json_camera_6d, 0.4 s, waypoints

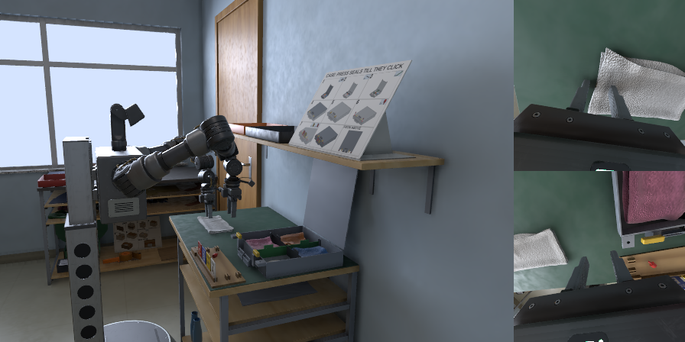R -110 182 1622, -4 97 24, 38 23 -89, 40. L -255 239 1990, 7 100 2, 39 -1 -92, 36. Base. Camera 1381, 1 -99 -17
{"right": {"position": [-0.110, 0.182, 1.622], "rotation": [0.923, -0.053, 0.380, 0.382, 0.233, -0.894], "gripper": 0.040}, "left": {"position": [-0.255, 0.239, 1.990], "rotation": [0.917, -0.068, 0.394, 0.394, -0.008, -0.919], "gripper": 0.036}, "base": [0.000, 0.000, 0.000]}

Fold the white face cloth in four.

{"right": {"position": [-0.110, 0.182, 1.622], "rotation": [0.923, -0.053, 0.380, 0.382, 0.234, -0.894], "gripper": 0.040}, "left": {"position": [-0.254, 0.245, 1.989], "rotation": [0.917, -0.068, 0.394, 0.394, -0.008, -0.919], "gripper": 0.036}, "base": [0.000, 0.000, 0.000]}
